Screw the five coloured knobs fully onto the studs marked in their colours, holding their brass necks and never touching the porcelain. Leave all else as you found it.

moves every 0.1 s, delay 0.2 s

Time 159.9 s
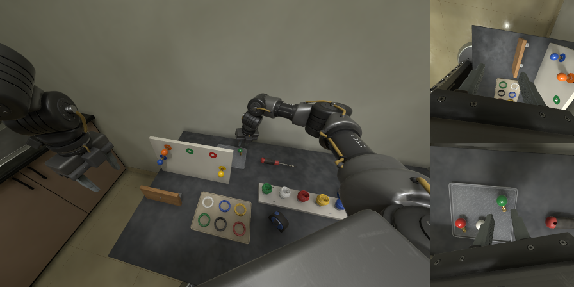C545 R540648397498597525600500508032e588567345 L422591307500600500530500595064e377504269 E481545

hold
hold
hold
hold
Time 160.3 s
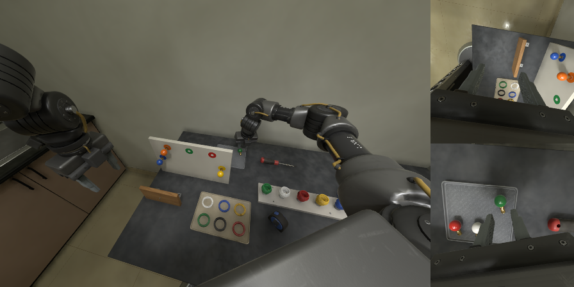C545 R539652397498597524600500508032e587569345 L421591307500600500530500595064e376504269 E481545

hold
hold
hold
hold
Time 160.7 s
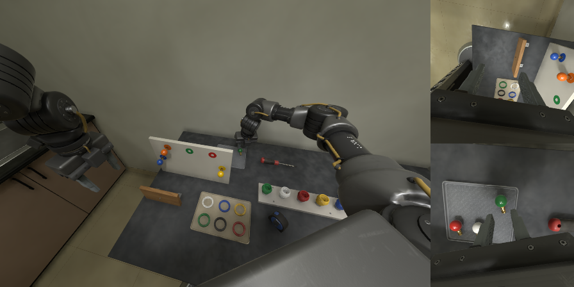C545 R539652397498597524600500508032e587569345 L421591307500600500530500595064e376504269 E481545

hold
hold
R500500500500500500496
hold
hold
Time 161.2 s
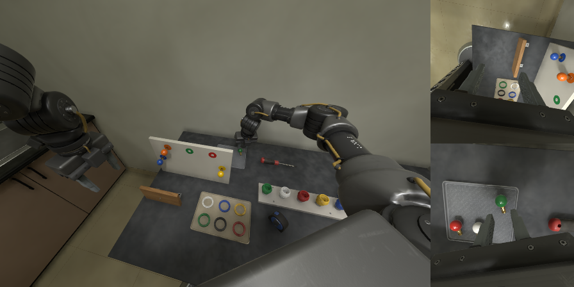C545 R539652397498597525600500508032e587569345 L421591307500600500530500595064e376504269 E481545

hold
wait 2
R500506500
R500514500
R500520500
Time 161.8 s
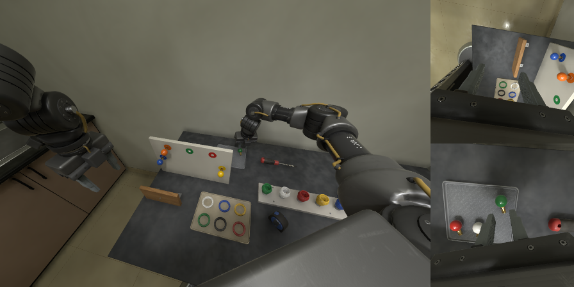C545 R539652397498597524600500508028e587569345 L421591307500600500530500595064e376504269 E481545

R500523500500499500500
R500525500
R501524500
R500519499
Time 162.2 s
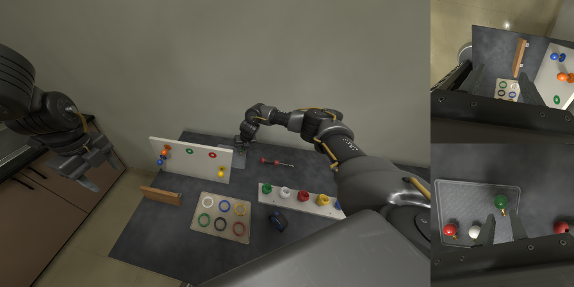C545 R539659397498597524600500509028e585573344 L421591307500600500530500595064e376504269 E481545

R500513499
R500507500
hold
hold
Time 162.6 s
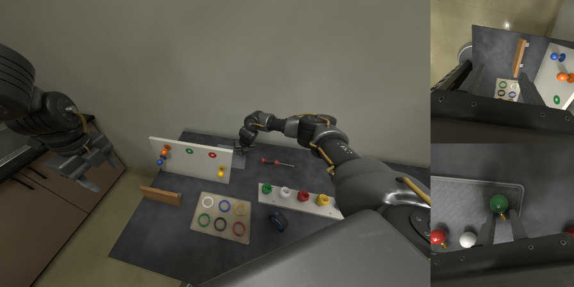C545 R539667397498597524600500509028e584577344 L421591307500600500530500595064e376504269 E481545

hold
hold
hold
R500500500500500500472
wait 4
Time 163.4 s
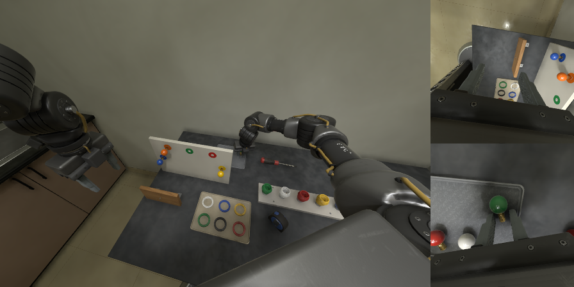C545 R539668397498597524600500509028e584578344 L421591307500600500530500595064e376504269 E481545

hold
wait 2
R500481500
R500461500
R499442500
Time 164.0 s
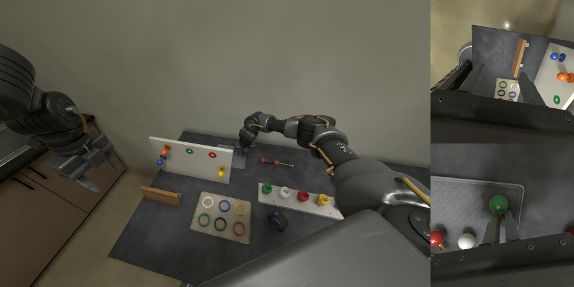C545 R539668397498597524600500509011e584578344 L421591307500600500530500595064e376504269 E481545

R495434499500498500500e507458505
R481435498502491500500e498451507
R465442495503483500500e489454507
R449451492504475500500e481463506
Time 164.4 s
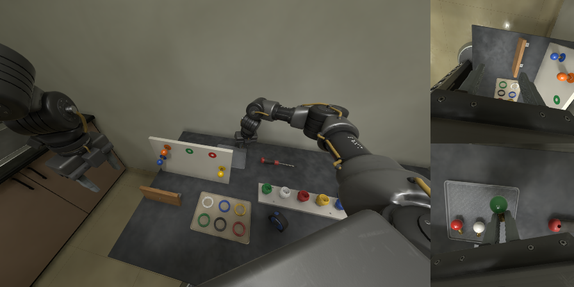C545 R539648397497597525599500510011e587566345 L421591307500600500530500595064e376504269 E481545

R442459490506470499500e476474506
R440462486507467499500
R440462481507466498500
R443462475507464497500
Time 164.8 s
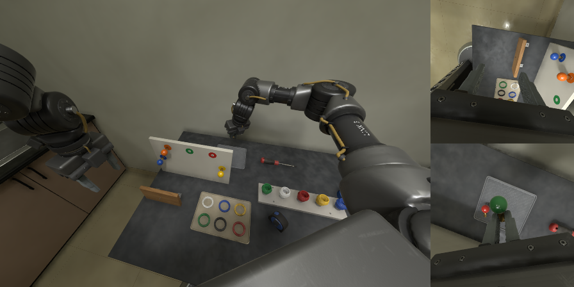C545 R520627394489595529591498541011e581550348 L422591307500600500530500595064e376504269 E481545

R446464470508463496500
R449467464509460494500e472471499
R453470460509458492500e470464496
R461475458509458490500e471465494
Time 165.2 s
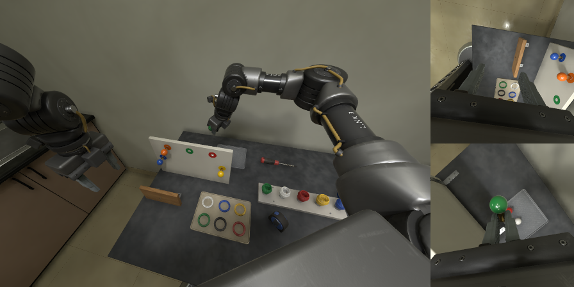C545 R496611385477593530559488580011e570541349 L421591307500600500530500595064e376504269 E481545

R469481458508459488500e472472493
R477487459507458486500e473477493
R484493461506458485500e473471489
R491500465505458484500e474473488
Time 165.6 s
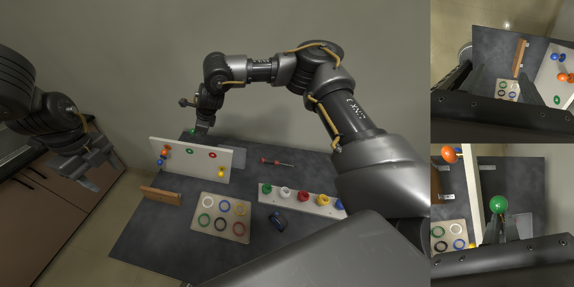C545 R480601368473592527501472596011e558528347 L422591307500600500530500595064e376504269 E481545

R497506469503459483500e475481490
R502512474500459482500
R507517479498459482500
R511525483494460482500
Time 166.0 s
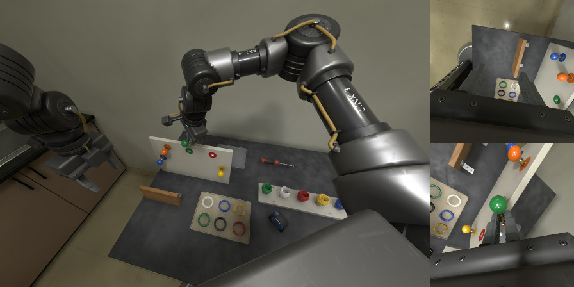C545 R475601353481596520441472576011e547518343 L421590307500600500530500595064e376504269 E481545

R513530487492463484500
R510531498494477490500
R506528506497490496500
R503517507
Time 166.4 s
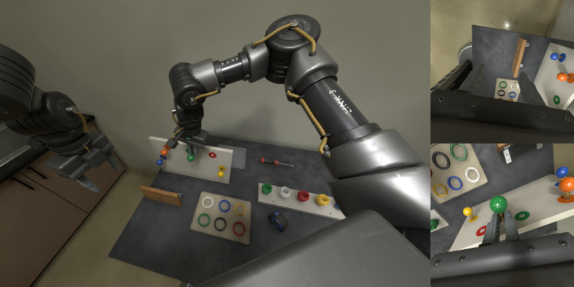C545 R479610346498600507405495531011e538520341 L421591307500600500530500595064e376504269 E481545

R502506503
R501500500501500500500
hold
hold
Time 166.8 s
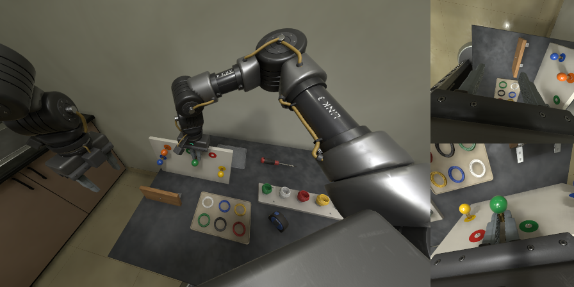C545 R480618347501600504403500523011e536524342 L421591307500600500530500595064e376504268 E481545

hold
R495500502
R490500504
R485500505
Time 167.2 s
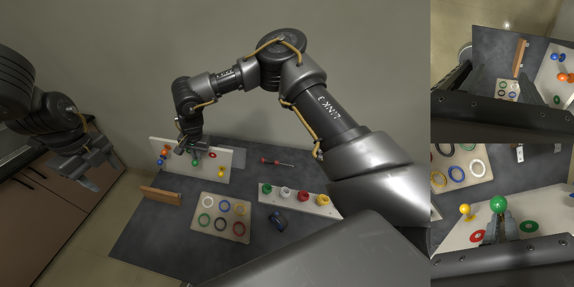C545 R481618347501600505403500523011e536524343 L422591307500600500530500595064e376504269 E481545

R482500506
R480500508500500500500
R482500509
R489500510
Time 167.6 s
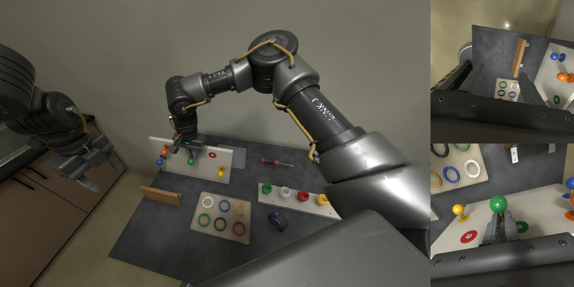C545 R475618350501600505403500523011e531525341 L421591307500600500530500595064e376504269 E481545

R497500508
R501499505
hold
hold
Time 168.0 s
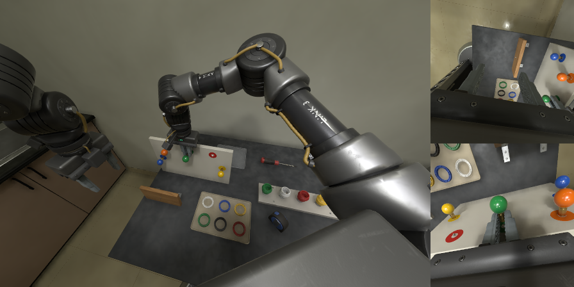C545 R470618353501600504403500523011e526526340 L422591307500600500530500595064e376504269 E481545

R500500500
hold
hold
hold
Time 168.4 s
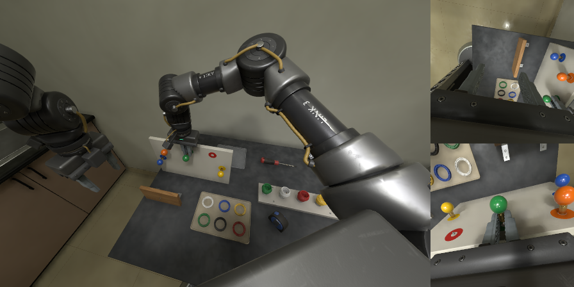C545 R470618354501600505403500523011e526526340 L422591307500600500530500595064e376504269 E481545

R501500501
hold
R501500502499500500500
R501500502
R501500503500500501500
R500499503501500503500
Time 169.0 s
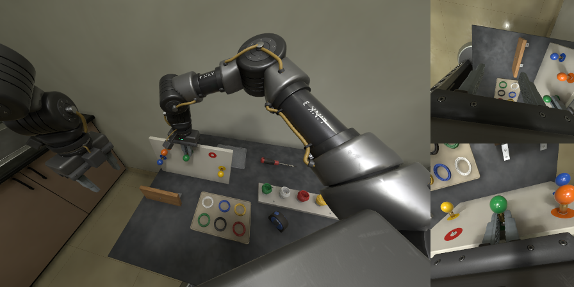C545 R470618354501600504403500523011e526526340 L421591307500600500530500595064e376504269 E481545

R501500503502500505500
R501500502502500508500
R501500502502500512500
R500500502503500515500
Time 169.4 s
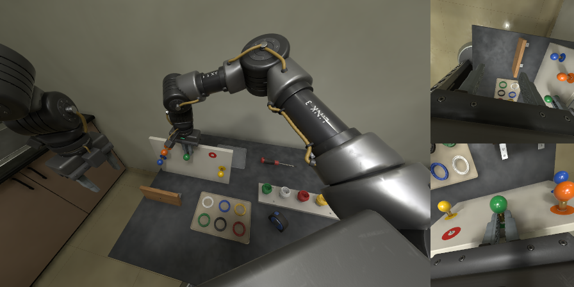C545 R471618355497600505403496523011e529527341 L422591307500600500530500595064e376504269 E481545

R500500502504500516500
R500500502504500516500
R500500502504500516500
R500500502503500515500
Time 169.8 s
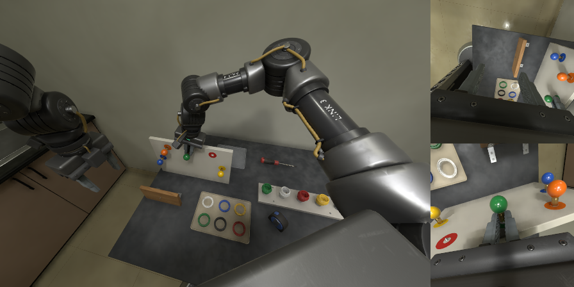C544 R470618356477597509405476522011e543529346 L421591307500600500530500595064e376504269 E481545

R501500502502500510500
R501500502
hold
hold
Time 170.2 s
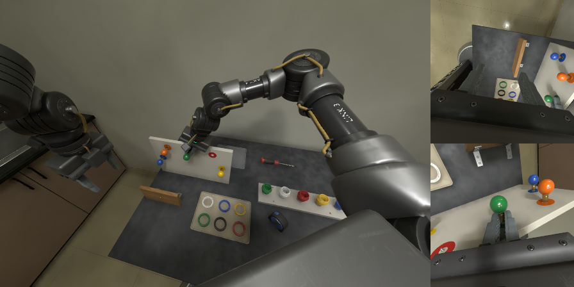C545 R470618356458590513412456520011e557535348 L421591307500600500530500595064e376504269 E481545

R500500500
R500500498
hold
R500500497
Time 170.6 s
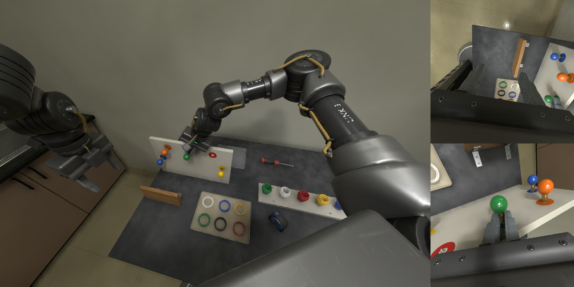C545 R470618356458590514412456520011e557535348 L422591307500600500530500595064e376504269 E481545

hold
hold
R500500499
R501500501
hold
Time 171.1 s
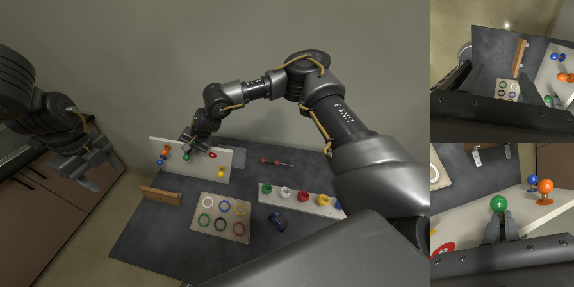C545 R470618355458590514413456520011e557534348 L421591307500600500530500595064e376504268 E481545

R501500501500500500521
hold
hold
hold
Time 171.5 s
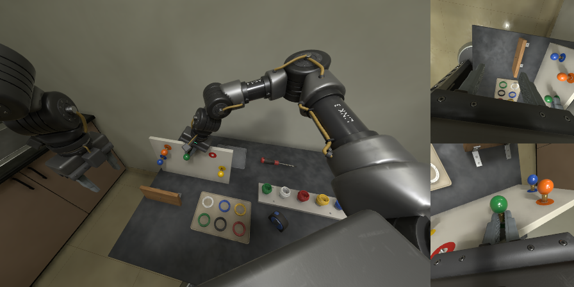C545 R470618356458590514412456520011e557535348 L422591307500600500530500595064e376504269 E481545

hold
hold
R501499501
R503494499
R505488496500501500500
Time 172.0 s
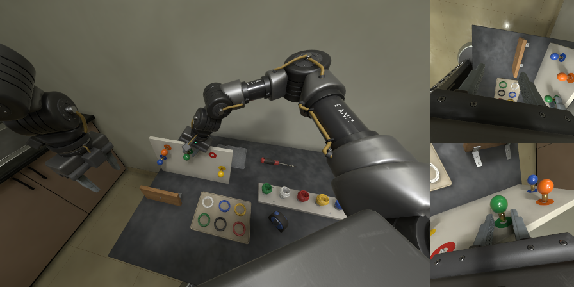C545 R470618356458590514412456520032e558535348 L422591307500600500530500595064e376504269 E481545

R507482493500505500500
R506482489499510499532
R502487485497521498500e485482495
R497493481496531498500e469481493
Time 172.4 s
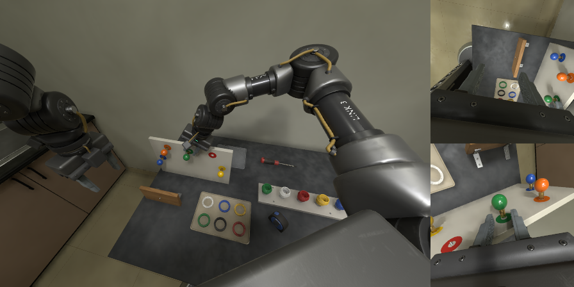C545 R472613354459590515414456525032e559532347 L421591307500600500530500595064e376504268 E481545

R494498482495537498500
R495500486495539498500
R496500491495539498500
R497500495495539498500
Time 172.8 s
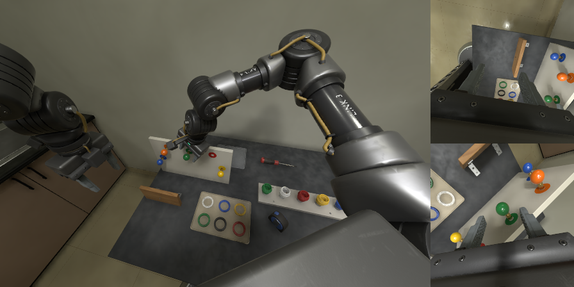C545 R472610347470592525432461562064e549525345 L422591307500600500530500595064e376504269 E481545

R498502497495539498500e462487485
R498503498495539498500e462481480
R498504501495539498500e466485481
R500507502495537498500e471495485
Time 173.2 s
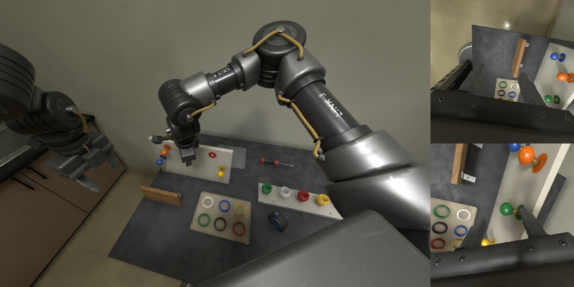C545 R470611345489595530475468591064e533521340 L421591307500600500530500595064e376504268 E481545

R502509504496529498500e479498490
R503508505498517499500e488501495
R502505504499508500500
hold
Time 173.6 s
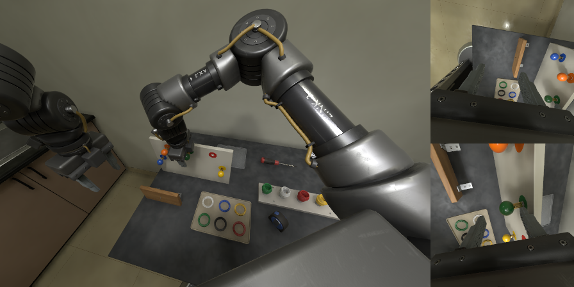C545 R471614346505597526518474595064e521517334 L422591307500600500530500595064e376504269 E481545

hold
hold
R494502502
R489504505501499499500
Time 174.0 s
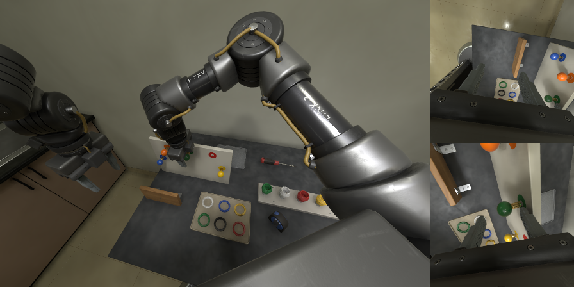C545 R471615346505597525522475594064e520518334 L421591307500600500530500595064e376504269 E481545

R489506504
R493506502
R497506500
R500506500
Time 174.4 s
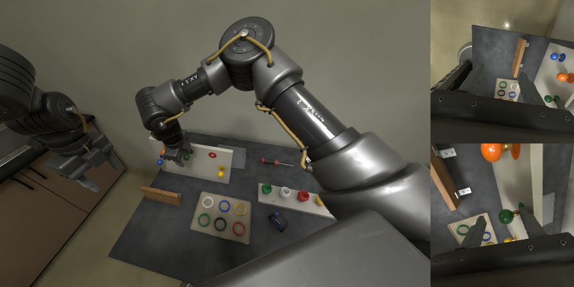C545 R467617348506596525521474594064e516520333 L422591307500600500530500595064e376504269 E481545

R505505499
R509504498
R509504498
hold
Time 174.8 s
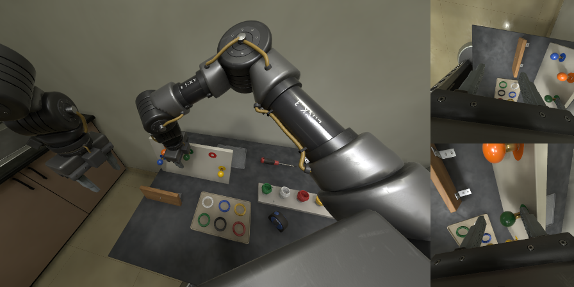C544 R467618348506596527521473594065e516521333 L422591307500600500530500595064e376504269 E481545

hold
hold
hold
R506504499
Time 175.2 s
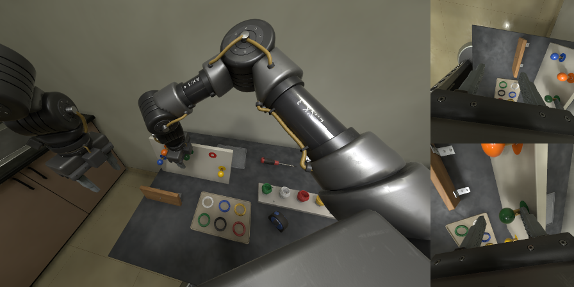C544 R469618347506596527521472594064e517521334 L422591307500600500530500595064e376504269 E481545

R511504498
R510500498
R504497499
R492496502
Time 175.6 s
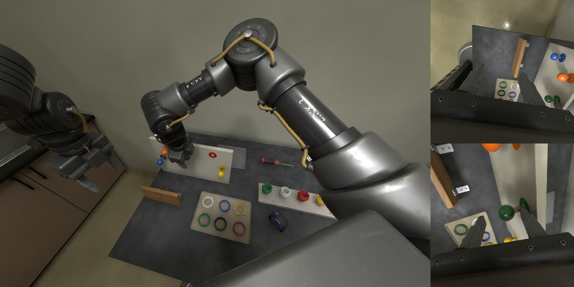C544 R471618347506596527521472594064e519520334 L422591307500600500530500595064e376504269 E481545

R483498503
R485503502
R495507500
R505506500
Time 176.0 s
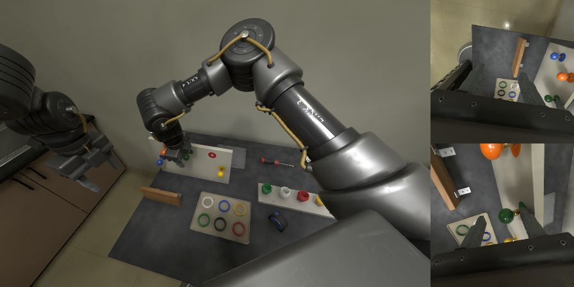C545 R467617348506596526521474594064e517520333 L421591307500600500530500595064e376504269 E481545

R511505498
R515505497
R515504497
R510500498
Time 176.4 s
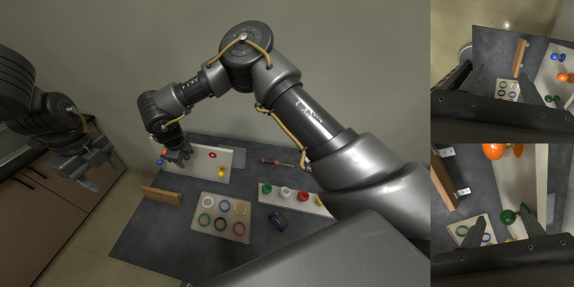C544 R468618348506596527521472594064e516521334 L422591307500600500530500595064e376504269 E481545

R503497500
R492496502
R484498503
R486503502
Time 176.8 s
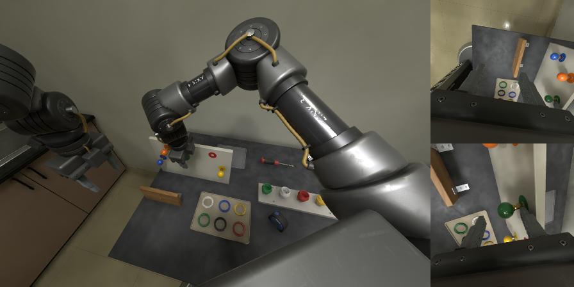C545 R471617347506596526521473594064e519520334 L421591307500600500530500595064e376504269 E481545

R494508501
R504506500
R511505498
R515505497
